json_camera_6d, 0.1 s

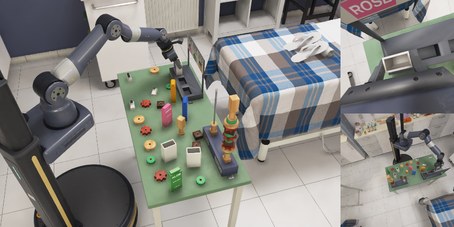R 45 -285 1855, 46 56 69, 25 66 -70, 60. Base. Camera 1934, -4 -72 -69
{"arm": {"position": [0.045, -0.285, 1.855], "rotation": [0.849, -0.500, -0.168, 0.252, 0.665, -0.704], "gripper": 0.060}, "base": [0.000, 0.000, 0.000]}

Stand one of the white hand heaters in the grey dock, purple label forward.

{"arm": {"position": [0.045, -0.284, 1.855], "rotation": [0.848, -0.502, -0.170, 0.252, 0.664, -0.704], "gripper": 0.075}, "base": [0.000, 0.000, 0.000]}
